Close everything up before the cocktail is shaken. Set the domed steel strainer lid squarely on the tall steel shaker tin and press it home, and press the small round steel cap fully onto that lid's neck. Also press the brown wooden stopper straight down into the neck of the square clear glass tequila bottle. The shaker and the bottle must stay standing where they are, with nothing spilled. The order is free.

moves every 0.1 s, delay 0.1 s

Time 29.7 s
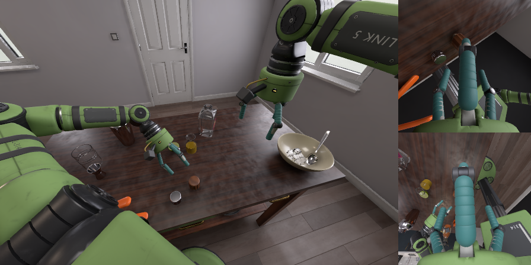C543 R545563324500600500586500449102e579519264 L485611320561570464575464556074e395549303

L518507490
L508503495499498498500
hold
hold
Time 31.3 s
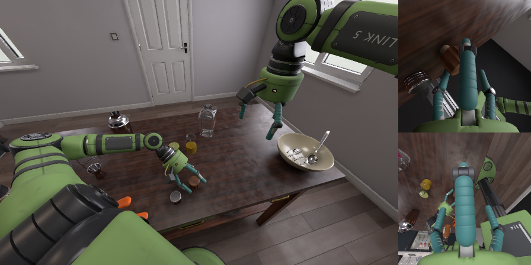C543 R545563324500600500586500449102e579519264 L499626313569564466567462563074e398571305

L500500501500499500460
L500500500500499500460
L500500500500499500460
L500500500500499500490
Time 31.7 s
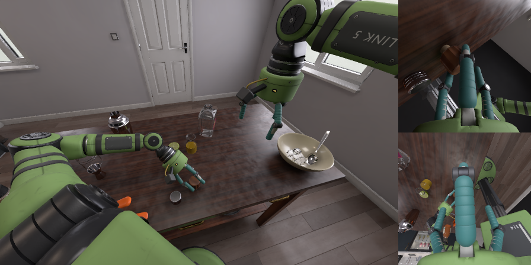C543 R545563324500600500586500449102e579519264 L499626313569564466567462564051e398571305

L500498501500498500490
L500489505500497500490
L500477511500495500500
L500464521500492500500
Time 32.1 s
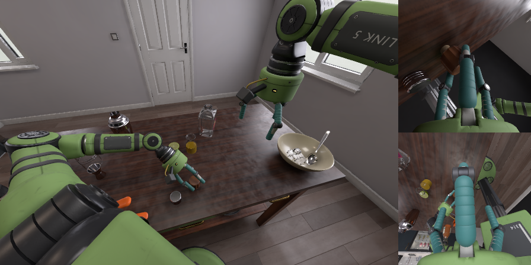C543 R545563324500600500586500449102e579519264 L499624314570564468565462566050e397567305

L500457529500489500500
L500455538500487500500
L500457544500486500500
L500460548500485500500
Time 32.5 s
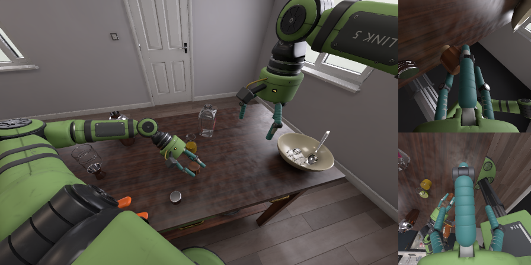C543 R545563324500600500586500449102e579519264 L499611323573564477557462573050e396559305

L500462550500485499500
L500463550500485499500
L499463550500485500500
L499463550500485500500
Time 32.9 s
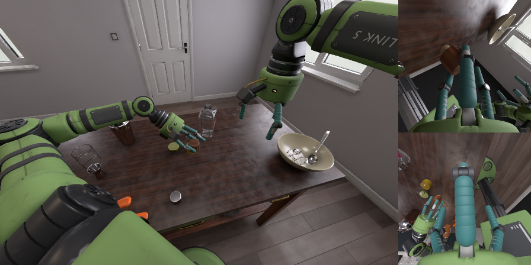C543 R545563324500600500586500449102e579519264 L498596341576564491542462582050e397562306

L500463551500485500500
L500466552501485500500
L500470554501485500500
L499476557500485500500
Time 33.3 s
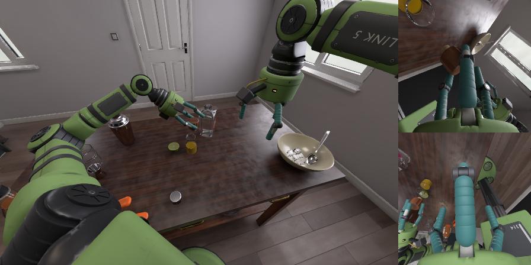C543 R545563324500600500586500449102e579519264 L498583359577564505526462589050e405571313

L499481559500486500500
L499488560501486500500
L499494558501487500500
L499499549501490500500
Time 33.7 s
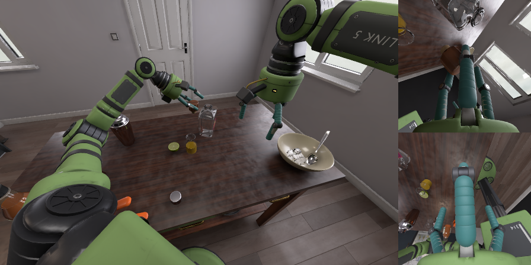C543 R545563324500600500586500449102e579519264 L498575381575564518510462592050e417573323

L499501537501493500500
L499501521501495501500
hold
hold
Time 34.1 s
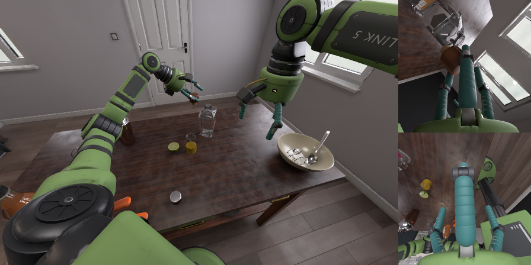C543 R545563324500600500586500449102e579518264 L497575395572564526501462593050e426572327

hold
hold
L508501503502500496500
L518502507503500491500
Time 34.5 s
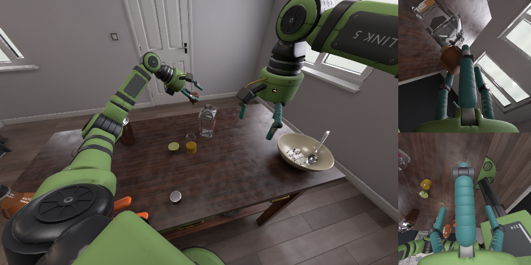C543 R545563324500600500586500449102e579519264 L497575396572564527500462592050e426572328

L531503510506500486500
L536503512507500483500
L533507510506500485500
L523510508505500489500
